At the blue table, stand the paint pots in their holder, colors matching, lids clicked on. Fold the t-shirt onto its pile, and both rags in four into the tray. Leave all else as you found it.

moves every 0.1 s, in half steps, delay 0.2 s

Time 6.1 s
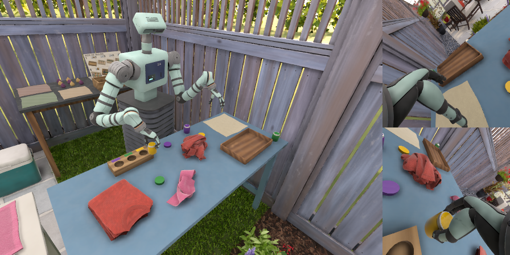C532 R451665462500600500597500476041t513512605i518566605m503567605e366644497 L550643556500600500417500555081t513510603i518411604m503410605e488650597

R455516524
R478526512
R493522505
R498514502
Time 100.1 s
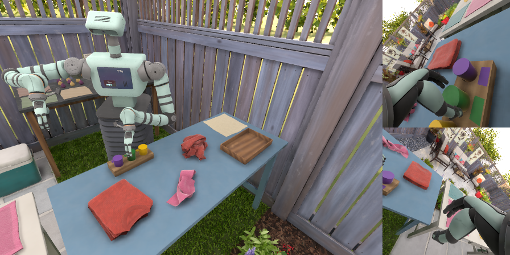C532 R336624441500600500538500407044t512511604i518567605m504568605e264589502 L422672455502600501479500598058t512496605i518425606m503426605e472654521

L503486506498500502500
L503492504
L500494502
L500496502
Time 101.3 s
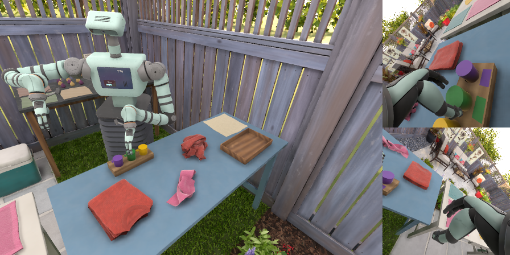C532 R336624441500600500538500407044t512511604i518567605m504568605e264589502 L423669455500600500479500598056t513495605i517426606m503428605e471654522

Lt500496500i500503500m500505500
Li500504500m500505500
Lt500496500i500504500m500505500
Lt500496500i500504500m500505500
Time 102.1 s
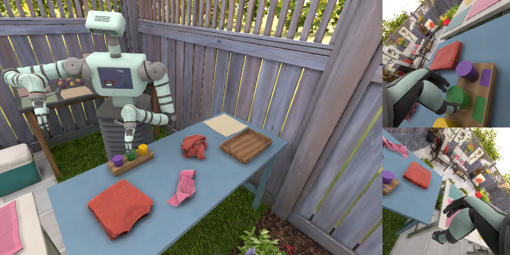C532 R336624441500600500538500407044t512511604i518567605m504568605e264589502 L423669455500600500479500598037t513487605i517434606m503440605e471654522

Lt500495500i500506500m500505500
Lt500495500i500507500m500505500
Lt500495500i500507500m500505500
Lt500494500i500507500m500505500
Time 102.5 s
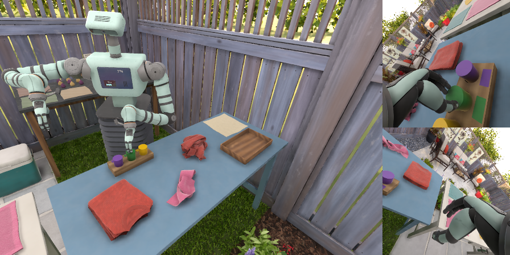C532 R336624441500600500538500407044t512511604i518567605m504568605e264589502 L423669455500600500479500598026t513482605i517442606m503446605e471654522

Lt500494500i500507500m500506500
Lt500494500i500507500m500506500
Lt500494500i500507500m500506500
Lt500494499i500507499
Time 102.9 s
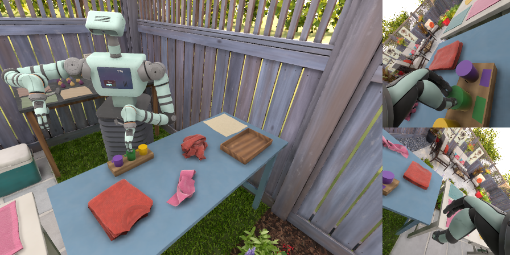C532 R336624441500600500538500407044t512511604i518567605m504568605e264589502 L423669455500600500479500598012t513476605i517450606m503452606e471654522

Lt500494500
Lt500494499
Lt500495500
Lt500498499m500501499
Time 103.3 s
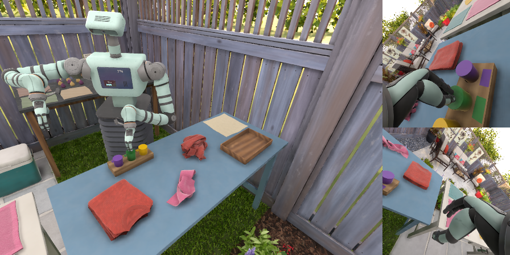C532 R336624441500600500538500407044t512511604i518567605m504568605e264589502 L423669455500600500479500598000t513469605i517458605m503458606e471654522

Lt501492497i500506498m500503498
Lt500496498i500504499m500502499
hold
L502498502t500497499
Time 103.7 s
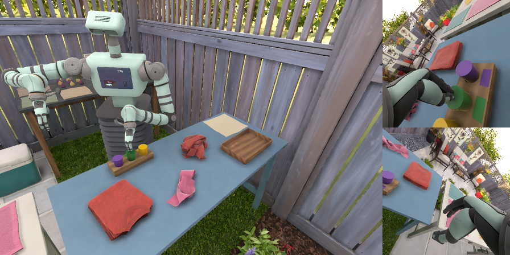C532 R336624441500600500538500407044t512511604i518567605m504568605e264589502 L423669455500600500479500598000t513465604i518458605m503459604e471654522

L502500502
L502502502
L500504502e511496496
L500506502
L502506502
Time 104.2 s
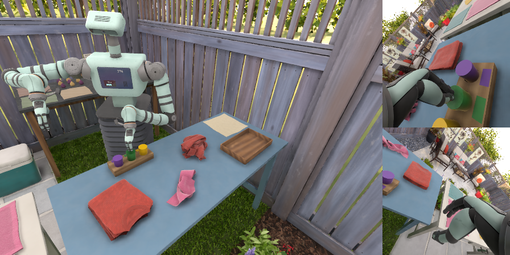C532 R336624441500600500538500407044t512511604i518567605m504568605e264589502 L423669455500600500479500598000t512466604i518458605m503459605e471654522

L502506502
L502510502t501490497i499507497m501502499
L502512502t502483493i498512494m501505497
L502516500t502481492i498514494
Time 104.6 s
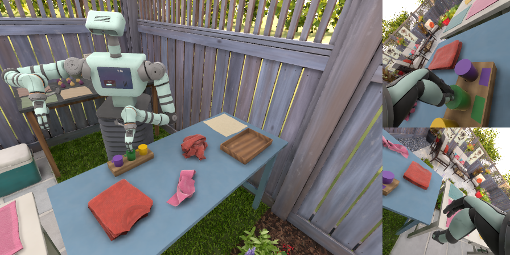C532 R336624441500600500538500407044t512511604i518567605m504568605e264589502 L423670455500600500479500598000t513466604i518458605m503459605e473653521

L502518500m500505497
L504520499500500500500i496509495
hold
L506522497t504484493
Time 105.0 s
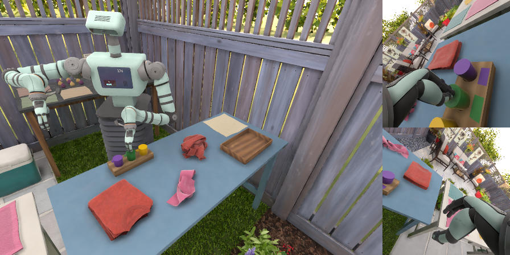C532 R335624442500600500538500407044t512511604i518567605m504568605e264589502 L422671456500600500479500598000t511463603i519462604m504460604e473653521

hold
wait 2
L506516497t504485493i498505497m501504498
L506506497t503494497i499500499m500497500
L506492497t502513502i500483503m500487502
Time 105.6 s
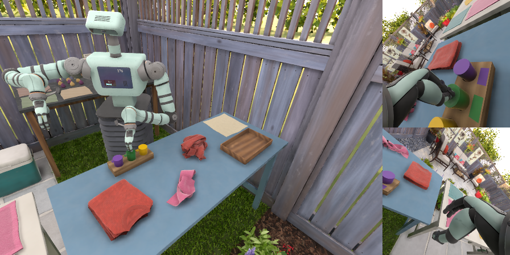C532 R335624442500600500538500407044t512511604i518567605m504568605e264589501 L422671456500600500479500598000t511462603i519464603m503460604e473653521

L507472495t502523502i500471502m499476502
L511452490498504500500t502524502m499476501e493498483
L517440483498510500500t501519501i499482500m500484500e501492471
L527430469500518500500t500510500i499492499e507484458
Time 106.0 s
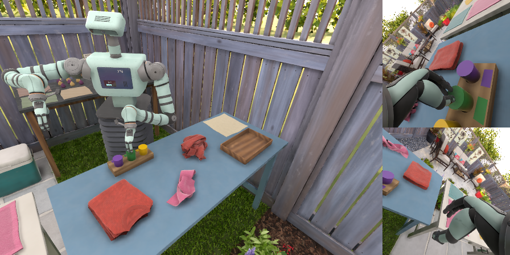C532 R336624440500600500538500407044t512511604i518567605m504568605e264589501 L423667454500600500479500598018t513475604i519445606m503444606e472654521

L535422456500522500500e513474447
L540422447500524500500e520468440
L541424444500524500500
L540426447500524500500
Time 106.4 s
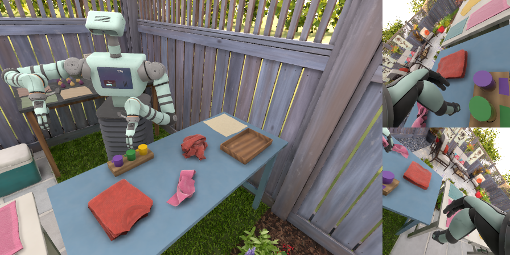C532 R336624441500600500538500407044t512511604i518567605m504568605e264589502 L429652446500600500493500600043t513488604i518433605m503433605e473651513

L536430451498522500500
L527448465498516500500
L517468479498510500500
L509482490
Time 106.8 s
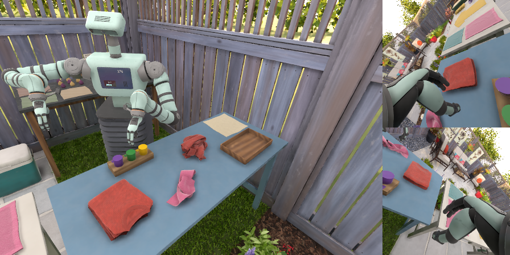C532 R336624441500600500538500407044t512511604i518567605m504568605e264589502 L437637434500600500511500599044t513489604i518432605m503433605e478642500

hold
hold
hold
hold
hold
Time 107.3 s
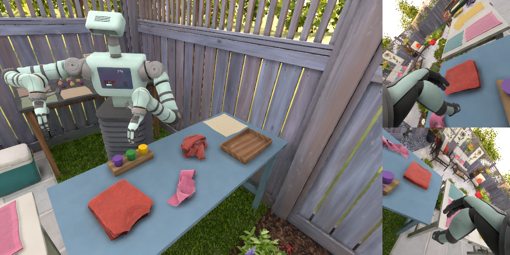C532 R336624441500600500538500407044t512511604i518567605m504568605e264589502 L439634432500600500514500599044t513489604i518432605m503433605e479639497

L503500504
hold
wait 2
B501500503
B502498511
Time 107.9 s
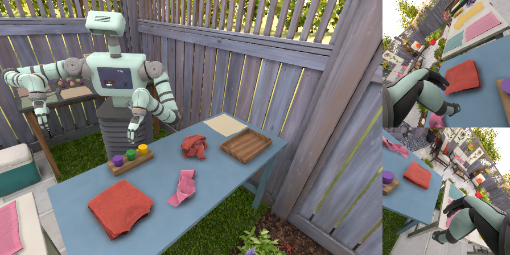C532 R336624441500600500538500407044t512511604i518567605m504568605e264589502 L439635432500600500514500599044t513489604i518432605m503433605e480639497

B504496523
B507495536
B509494546
B511493556
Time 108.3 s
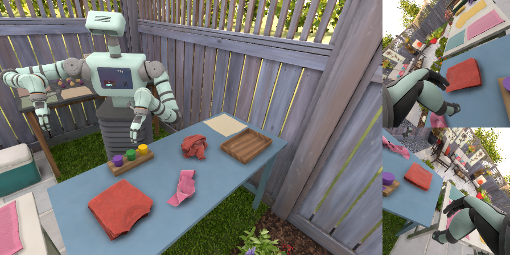C532 R339624438500600500541500409044t512511604i518567605m504568605e265589496 L442634433499600500510501599044t513489604i518432605m503433605e480639499

B513492564
B514491570
B515490574
B515490575
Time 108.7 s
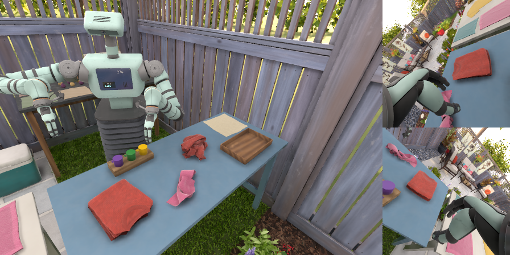C532 R355624426500600500555500417044t512511604i518567605m504568605e273589471 L458634438500600500494500600044t513489604i518432605m503433605e485639509

B515490575
B514491573
B514491569
B513492563
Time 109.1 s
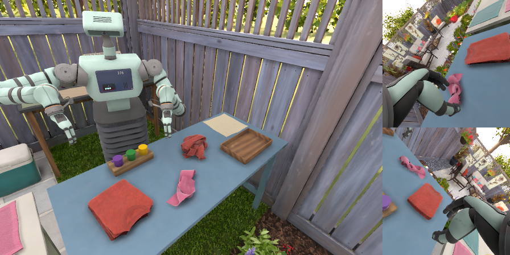C532 R380624414500600500573500431044t512511604i518567605m504568605e289589439 L477635449500600499471500596044t513489604i518432605m503433605e487639525

B511493554
B508494544
B506495533
B504497521
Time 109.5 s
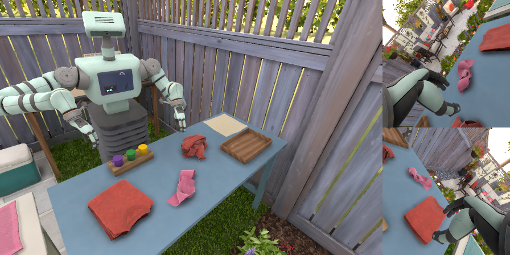C532 R403624408500600500585500447044t512511604i518567605m504568605e309589416 L492635461500600499453500588044t513489604i518432605m503433605e487639538

B502499509
hold
hold
hold
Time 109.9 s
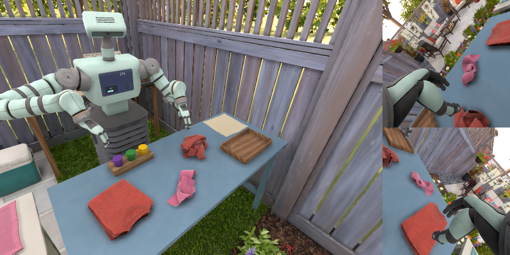C532 R411624407500600500588500453044t512511604i518567605m504568605e317588409 L496635467500600499447500585044t513489604i518432605m503433605e486639543

hold
R512500500500498500500t500503500i500498500m500498500 L503498493500504500500t500497500i500502500m500503500
R528502495i500499500m500499500 L505500483500508498500t500494500i500505500m500505500
R553508491500496500500t501510499i500494500m500498500 L511502468499514496500m500505500
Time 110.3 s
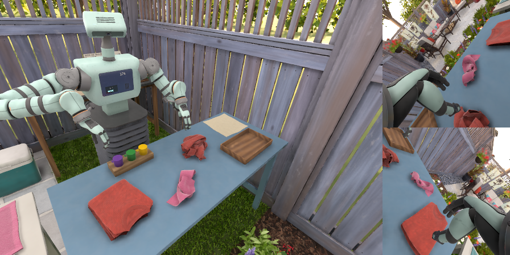C532 R411624408500600500588500453044t512511604i518567605m504568605e317589409 L496635467500600499447500585044t513489604i518432605m503433605e486639543

R573512488500492500500t500501500i500500501m500500501 L513502457501520496500t500496500i500505500m500504500
R585514486500492500500t500507499i500495500m500497500 L516502451501524496500t500496500
R587514485498492498500t500497500i499500500 L517502446499526496500t500499500
R589514487498490498500i500499500m500498500 L517502446499526494500t500496499i500503499m500502499
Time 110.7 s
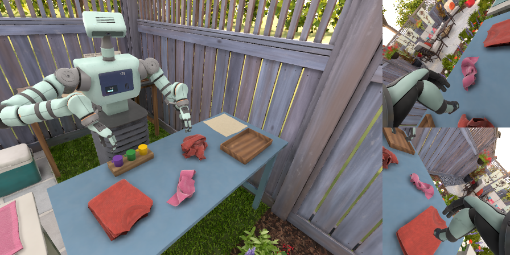C532 R422627405499600500590501456035t513517604i518564605m504566605e328595405 L498635460502600500456501590034t513484604i518437605m503438605e487637539

R589514487500490498500i500501500 L515502447499524494500t500501500i500501500m501500500
R587514485500492498500 L515502447499524494500t500501500i500500501
R586514483498492498500 L517502446499526494500m500499500
R589514485498492498500 L517502446499526496500i500499500
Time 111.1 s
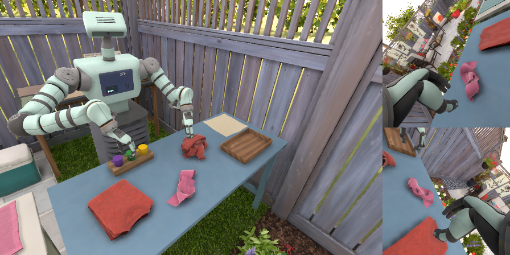C532 R441630402499600501593501462036t513515604i518564605m504564605e348601404 L502637448506600500474501597028t513481604i518440605m503440605e489632532

R589516485500492498500 L515502447499526496500
R589516485500492498500 L515502447499526494500
R589514485497492496500 L515502447499524494500
R584512484497492496500 L516500449499524494500
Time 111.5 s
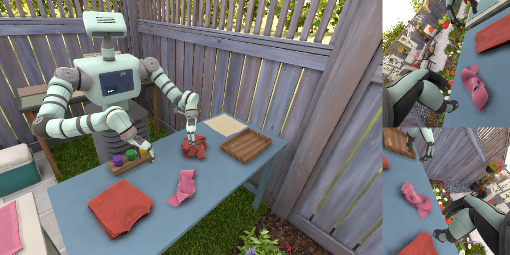C532 R461635398499600501595501468037t513514604i518564605m504564605e366604406 L506638435509600500494501600031t513482604i518439605m503439605e490626523

R577512485500492498500 L514500453499522494500
R557508490500494498500 L508500464499516496500
R536504496 L505498479500512498500
R516500497 L501496492
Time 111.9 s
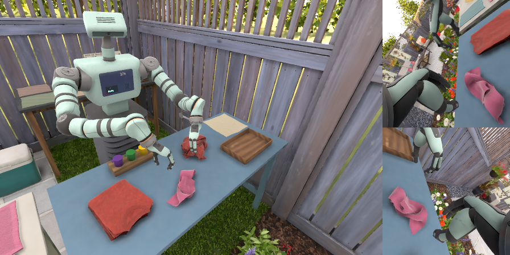C532 R479638394499600501597501475037t513514604i518564605m504564605e385603413 L510639423513599498512500599031t513482604i518439605m503439605e489618514

R502498500498500498500
hold
hold
L498498502
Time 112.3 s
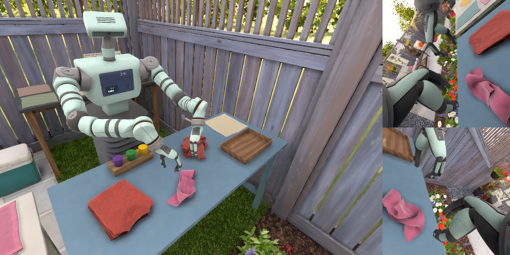C532 R485639393500600500597500476037t513514604i518564605m504564605e391601416 L511639420513599497517500598031t513482604i518439605m503439605e489615510

hold
R498500502 L498502502
R498510502e507520503 L498510502e499514494
R496524503e506540501 L498524500e503530495
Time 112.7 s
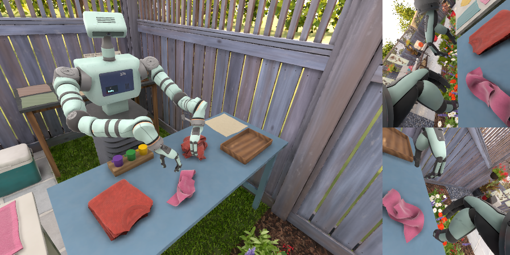C532 R485640393500600500597500476037t513514604i518564605m504564605e391601416 L511640420513599497517500599031t513482604i518439605m503439605e489615511

R498540500e505554495 L498538500e510542496
R500546500e505556495 L500546500e512548498
R498548500500500502500e505558493 L500550502e512550498
R498540502e505554491 L498540502500500500500e512548498
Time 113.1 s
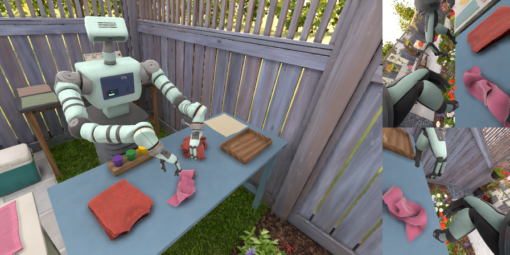C532 R485647393500600500597500476037t513514604i518564605m504564605e391609415 L511647420513599497517500599031t513482604i518439605m503439605e490621510

R498536502e504552489 L498536502e513548496
R498538502e502554488 L498538502500500500500e513548496
R496538503e502554488 L498536502e513548496
R498536500502500500500e502552488 L498536502e515548495
